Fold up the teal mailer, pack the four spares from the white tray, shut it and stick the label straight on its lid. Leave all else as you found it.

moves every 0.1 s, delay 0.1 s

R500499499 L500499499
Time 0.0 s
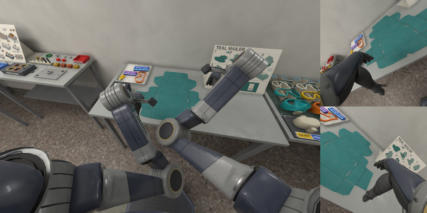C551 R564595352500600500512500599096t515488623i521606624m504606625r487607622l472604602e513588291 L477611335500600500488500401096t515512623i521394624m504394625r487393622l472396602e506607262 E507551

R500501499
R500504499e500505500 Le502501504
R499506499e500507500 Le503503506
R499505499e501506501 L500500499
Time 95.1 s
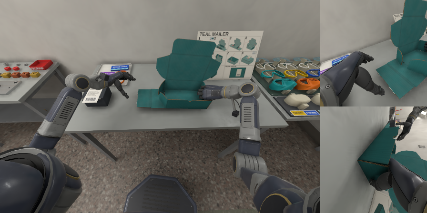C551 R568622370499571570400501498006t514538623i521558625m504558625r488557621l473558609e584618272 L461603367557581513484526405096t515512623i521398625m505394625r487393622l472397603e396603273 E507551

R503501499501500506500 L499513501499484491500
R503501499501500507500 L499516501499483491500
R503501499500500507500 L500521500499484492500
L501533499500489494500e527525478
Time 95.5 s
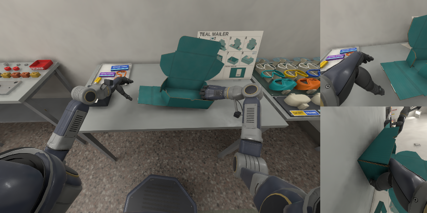C551 R570622370495571571400493499006t514538623i521558625m504558625r488557621l473558609e584618271 L461608368562574527512524404096t515512623i521398625m505394625r487393622l472397603e403614266 E507551

L505540499500493496500e527521478
Rt500513495i500493498r500499500 L513528500
L520510500
R499501499501499499500 L521501500
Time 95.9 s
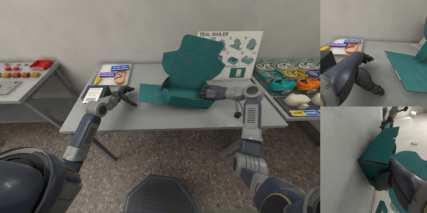C551 R570622370493571570400490499006t515538623i521558626m504558625r487557622l473558609e584618271 L465623369564569534526523406096t515512623i521398625m505394625r487393622l472397603e416624258 E507551

R499501499501499497500 L517499500
L509499499
Rt500512496
R500501499501500500500 Ll500499499
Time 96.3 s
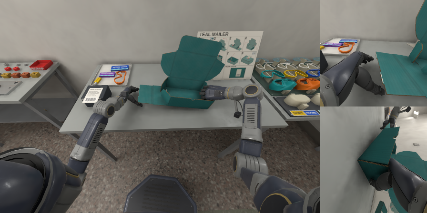C551 R570622370494571570400493499006t515538623i521558626m504558625r487557622l473558609e584618271 L470623369563570534525523406096t515512623i521397625m505394625r487393622l472397603e418625260 E507551

hold
hold
hold
Rt501511496i499494498 L501499499
L501498498
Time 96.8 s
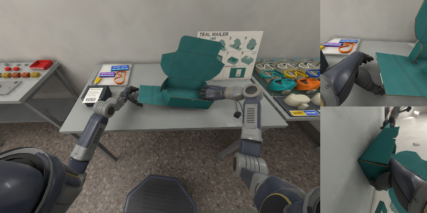C551 R570622370495571570400493499006t515538624i521558626m504558625r487557622l473558609e584618271 L470623369563570534525523406096t515512623i521397625m505394625r487393622l473399604e418625260 E507551

L501498497
hold
L501499499
hold
hold
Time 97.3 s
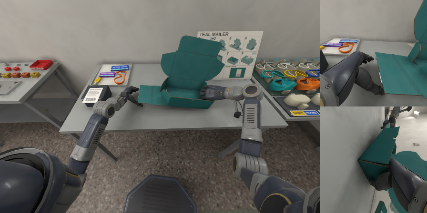C551 R570622370495571570400493499006t515538624i521558626m504558625r487557622l473558609e584618271 L471622368563570534525523406096t515512623i521397625m505394625r487393622l473399604e418625259 E507551

hold
R500499500500500500500t501510496i500495498m500498499
R500498500499500500500t500504499i500498500m500499500r500499500
R500496500499499500500t500499500i500501500m500501500r500501500
R500492499498499500500t500499500i500503500m500502500r500502500l500502500
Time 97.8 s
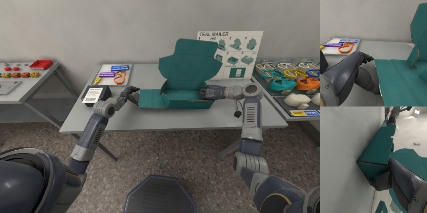C551 R570622370495572569400494499008t515536624i521558626m504558625r487558622l473558609e585617272 L471622368563570534525523406096t515512623i521397625m505394625r487393622l473399604e418625259 E507551

R500483495494500501500t500498500i500504500m500503500r500503500l500504500
R501475490491499501500t500498500i500505500m500504500r500504500l500505500
R503466487488499502500t500490500i500510500m500510500r500509499l500509500
R502462487487499503500t500482500i500517500m500517500r500515500l498517500
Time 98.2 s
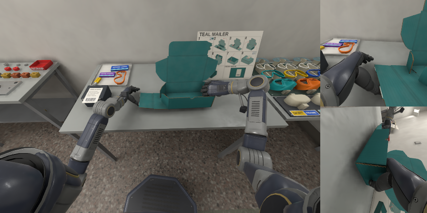C551 R571612366493581559400492499019t515531624i521565626m504564625r487563622l473564609e589611277 L471622368563570534525523406096t515512623i521397625m505394625r487393622l473399604e418625259 E507551

R490466493486499505500t500476500i500522500m500517501r500520500l499524500
R477474499485499506500t500473500i500525500m500520501r500524500l500523498
R470478501484499505500t500474500i500522500m500527500r501521500l500520495 Lt501500500
R467481501485499505500t501479498i500519498m500524499r500521500l501514494
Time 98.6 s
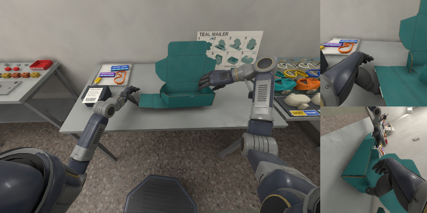C551 R562600364485591539401484500080t514499625i521596626m504591626r487591622l472593607e589600288 L471622368563570534525523406096t515512623i521397625m505394625r487393622l473398604e418625259 E507551

R462486501486499506500
R458492501488498507500r500509499l500504498e486490515
R456500500491498507500t500499500
R456506499492498506500l500501500
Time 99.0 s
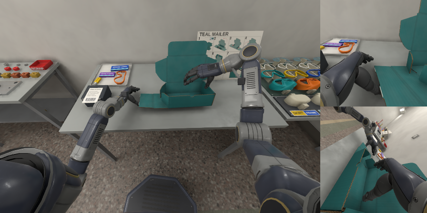C551 R544596364475595521403475501096t515488623i521606624m503606625r488606622l472602603e583596294 L471622368563570534525523406096t515512623i521397625m505394625r487393622l473398604e418625259 E507551

R456508499493498506500
R456508499494498506500l500502499
R455508499494498506500
R456508499494498506500
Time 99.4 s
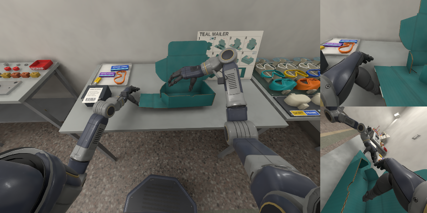C551 R523600364467594509406466501096t515488623i521606624m503606625r488606621l472604602e573598297 L471622368563570534525523406096t515512623i521397625m505394625r487393622l473398604e418625259 E507551

R456509500494498506500
R459508500494498505500
R475504499497499503500
hold
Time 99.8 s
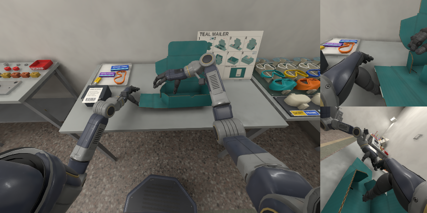C551 R507603364460592501408460502096t515488623i521606624m503606625r488606621l472604602e565598299 L471622368563570534525523406096t515512623i521397625m505394625r487393622l473398603e418625259 E507551

hold
R502500499500500501500
hold
R500499499
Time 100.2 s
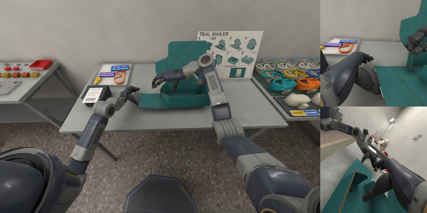C551 R507603364459591501409459502096t515488623i521606624m503606625r488606621l472604602e565598299 L471622368563570534525523406096t515512623i521396625m505394625r487393622l473398603e418625259 E507551

hold
hold
R501499498
R502499498
hold
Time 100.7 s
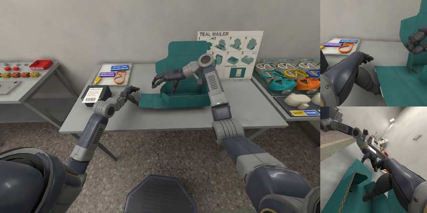C551 R507603364459591501409459502096t515488623i521606624m503606625r488606621l472604602e565598299 L471622368563570534525523406096t515512623i521396625m505394625r487393622l473398603e418625259 E507551

hold
hold
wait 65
R503509490500497500500
R506519482500495500500
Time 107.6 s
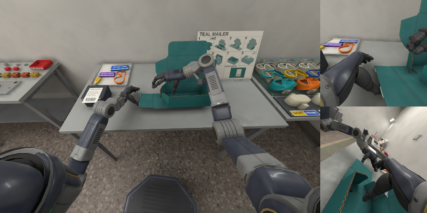C551 R507603363459591501409459501096t515488623i521606624m503606625r488606621l472604602e565598298 L471622368563570534525523406096t515512623i521395625m505394625r487393622l472397603e418625259 E507551

R505522485
R502521492500499500500
R500519495
R500516496 L500499498
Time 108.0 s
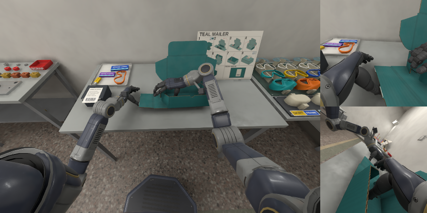C551 R509614358459591499409459498096t515488623i521606624m503606625r488606621l472604602e566606293 L471622368563570534525523406096t515512623i521395625m505394625r487393622l472397603e418625259 E507551

R501513498 L502499491500498500500
R501511499 L504500484500497500500
R501509499e503501499 L504500481500497500500
R500507499 L504499482500497500500
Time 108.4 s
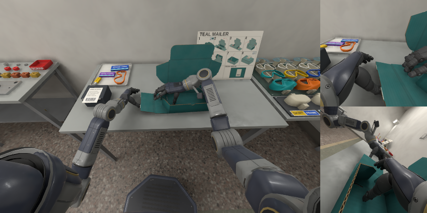C551 R509619358459591499409459497096t515488623i521606624m503606625r488606621l472604602e567607292 L472622363562569536529523407096t515512623i521395625m505394625r487393622l472397603e424629253 E507551

R500507499 L503499489
hold
Rt500499500 L500500500500500501500
L500500500
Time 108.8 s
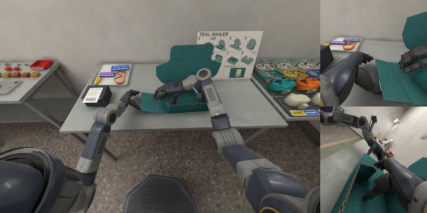C551 R509619358461592499408461498096t516488623i521606624m503606625r488606621l472604602e567607292 L472622361562569537530523407096t515512623i521395625m505394625r487393622l472397603e428630251 E507551

hold
Rt499499499 Lt501499500
Rt499498499 Lt501498500
Lt501496500
hold
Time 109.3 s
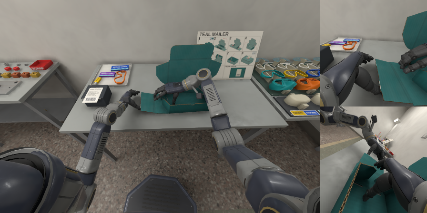C551 R509619358461592499408461498096t516489623i521606624m503606625r488606621l472604602e567607292 L472622361561570537530523407096t515511623i521395625m505394625r487393622l472397603e428630251 E507551

Lt501498501
hold
Rt498497499
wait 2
R504506499500499503500t499504500i500495501m501497500r500497500l500498501
R507507499500499504500t500514501i500486501m501488500r500489500l500492504 Lt501500500
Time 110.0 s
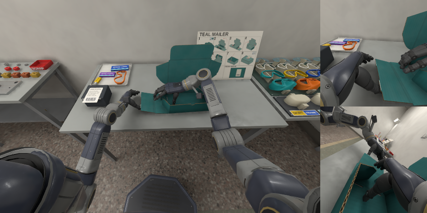C551 R509619358460592499408460497096t515490623i521604625m504605625r488606621l472604603e567607292 L472622361561570537530523407096t515508624i521395625m505394625r487393622l472397603e428630251 E507551

R509509500500500504500t500513501i500485501m500487500r500488500l500492504
R510509500500500505500i500488500m500488500r500488500
R511508499499500505500t499507501i500488500m500488500r500488500l500494503
R510512499499500505500t498503499i500488500m500488500r500488500l500488503
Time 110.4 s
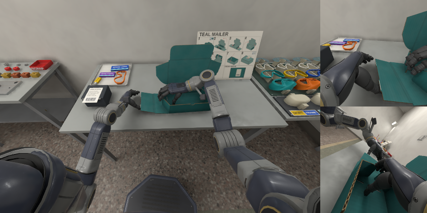C551 R514619359457590500410457497068t516505627i521586625m504589625r488590622l472595607e569608292 L472622361561570537530523408096t515508623i521395625m505394625r487393622l472397603e428630251 E507551

R508516499499500506500t499501498i500488500m500488500r500488500l500482502
R509515499499500505500t499505499i500488500m500488500r500488500l500505498
R508516499498500504500t499509500i500502500m500488500r500488500
R507515499t499508500m500488500r500488500
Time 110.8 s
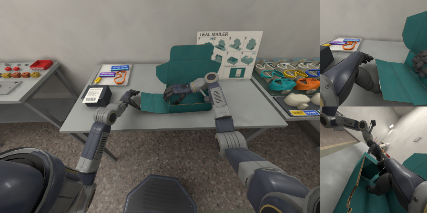C551 R518621359452587500413452497037t516522623i521574626m504573625r488574622l473595607e570608290 L472622361561570537530523407096t515508623i521395625m505394625r487393622l472397603e428630251 E507551

R505513498t499506501m500488500r500488500
R503511498t500504501m500488500r500488500l499501499
R502511499t500504502m500495500r500495500l499501500 Lt502500500
R502510499t500503502m500495500r500499500l499503499
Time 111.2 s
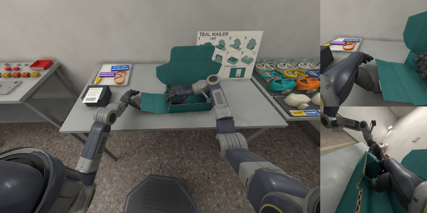C551 R519623359450587500413450497021t515535622i521581626m504560626r488561622l473600605e570609290 L472622361561570537530523407096t515508623i521395625m505394625r487393622l472397603e428630251 E507551

R501508498t500495501i500496500m500500499r500505500l499504498
R500508498499500500500t499493500m500500499 Lt501500500
Rt500497500i500492499m500497499r500499499l500499501
Rr500499500l500499501
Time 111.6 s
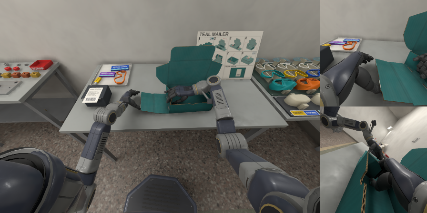C551 R520624359449586500414449497014t516539621i520577625m504558624r488564622l472605602e571609289 L472622361561570537530523407096t516508623i521395625m505394625r487393622l472397603e428630251 E507551

Rr500499500
hold
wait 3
Lt500500499
Lt500500499
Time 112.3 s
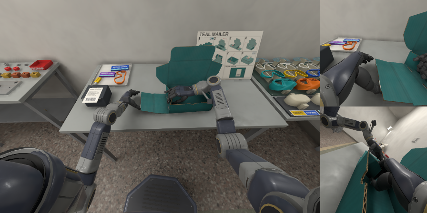C551 R520624359449586500414449497010t516540622i520574625m504555624r488563622l473605602e571609289 L472622361561570537530523407096t516508623i521395625m505394625r487393622l472397603e428630251 E507551

hold
Lt500501500
hold
hold
Lt501500500
hold
hold
hold
Lt502500500
hold
hold
Lt501501500
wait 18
Lt501500500
Lt501500500
Lt500500501
Lt500501500
Lt500499500
R499507498 L501497498t500499500
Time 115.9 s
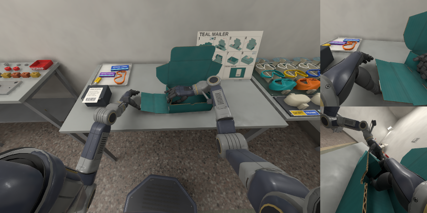C551 R520624359449586500414449497010t516540622i520574625m504555624r488563622l473605602e571609289 L472622361561570537530523407096t515509623i521395625m505394625r487393622l472397603e428630251 E507551

R499510498 L503491495500498500500
R499512498 L507484494500497500500t501500500
L512478497499498500500e488495518
L518476501499498500500e482491529
